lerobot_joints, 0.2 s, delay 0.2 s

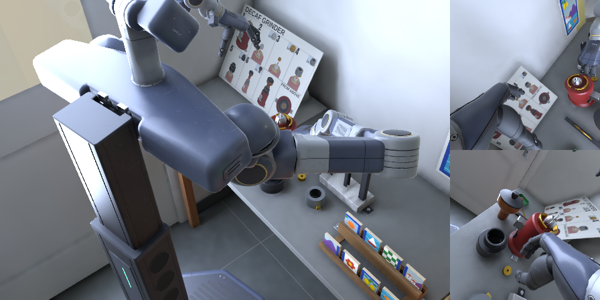R joints 45 84 -121 93 112 -28 -46, 441 -106 862, 0 0 -100, 26 96 0, 32, tips 15 23 124, 24 70 125, 6 70 125, -10 40 65, -21 39 59. L joints 49 69 -55 100 68 -88 3, 516 188 1094, 0 0 -100, -83 56 0, 96, tips 15 12 123, 21 -106 124, 4 -106 125, -13 -107 122, -28 -104 102. Torso joints 622. Base. Camera -432 -672 1981, 48 50 -72, 65 -75 -8
{"right_j1.pos": 45.3, "right_j2.pos": 83.9, "right_j3.pos": -121.4, "right_j4.pos": 92.8, "right_j5.pos": 111.6, "right_j6.pos": -28.0, "right_j7.pos": -46.2, "right_grip.pos": 33, "right_thumb_x.pos": 15.2, "right_thumb_y.pos": 23.3, "right_thumb_z.pos": 124.1, "right_index_x.pos": 23.8, "right_index_y.pos": 69.8, "right_index_z.pos": 125.2, "right_middle_x.pos": 6.5, "right_middle_y.pos": 70.2, "right_middle_z.pos": 125.2, "right_ring_x.pos": -9.7, "right_ring_y.pos": 39.8, "right_ring_z.pos": 64.8, "right_little_x.pos": -21.5, "right_little_y.pos": 38.9, "right_little_z.pos": 59.0, "left_j1.pos": 48.6, "left_j2.pos": 68.5, "left_j3.pos": -55.5, "left_j4.pos": 99.7, "left_j5.pos": 68.1, "left_j6.pos": -88.4, "left_j7.pos": 3.2, "left_grip.pos": 100, "left_thumb_x.pos": 15.0, "left_thumb_y.pos": 12.0, "left_thumb_z.pos": 123.1, "left_index_x.pos": 21.1, "left_index_y.pos": -105.7, "left_index_z.pos": 124.2, "left_middle_x.pos": 4.0, "left_middle_y.pos": -106.2, "left_middle_z.pos": 125.3, "left_ring_x.pos": -12.5, "left_ring_y.pos": -106.9, "left_ring_z.pos": 121.5, "left_little_x.pos": -28.1, "left_little_y.pos": -104.4, "left_little_z.pos": 102.2, "t1.pos": 622.2, "forward.pos": 0.0, "left.pos": 0.0, "turn_left.pos": 0.0}

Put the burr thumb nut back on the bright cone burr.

{"right_j1.pos": 44.8, "right_j2.pos": 76.4, "right_j3.pos": -125.2, "right_j4.pos": 87.5, "right_j5.pos": 107.7, "right_j6.pos": -23.4, "right_j7.pos": -47.5, "right_grip.pos": 33, "right_thumb_x.pos": 15.3, "right_thumb_y.pos": 23.2, "right_thumb_z.pos": 124.1, "right_index_x.pos": 23.7, "right_index_y.pos": 69.9, "right_index_z.pos": 125.2, "right_middle_x.pos": 6.5, "right_middle_y.pos": 70.4, "right_middle_z.pos": 125.3, "right_ring_x.pos": -9.8, "right_ring_y.pos": 39.8, "right_ring_z.pos": 65.8, "right_little_x.pos": -21.2, "right_little_y.pos": 38.9, "right_little_z.pos": 59.1, "left_j1.pos": 48.7, "left_j2.pos": 68.4, "left_j3.pos": -55.6, "left_j4.pos": 99.8, "left_j5.pos": 68.0, "left_j6.pos": -88.4, "left_j7.pos": 3.2, "left_grip.pos": 100, "left_thumb_x.pos": 15.0, "left_thumb_y.pos": 12.0, "left_thumb_z.pos": 123.1, "left_index_x.pos": 21.1, "left_index_y.pos": -105.7, "left_index_z.pos": 124.2, "left_middle_x.pos": 4.0, "left_middle_y.pos": -106.2, "left_middle_z.pos": 125.3, "left_ring_x.pos": -12.5, "left_ring_y.pos": -106.9, "left_ring_z.pos": 121.5, "left_little_x.pos": -28.2, "left_little_y.pos": -104.4, "left_little_z.pos": 102.2, "t1.pos": 622.6, "forward.pos": 0.1, "left.pos": 0.0, "turn_left.pos": 0.0}
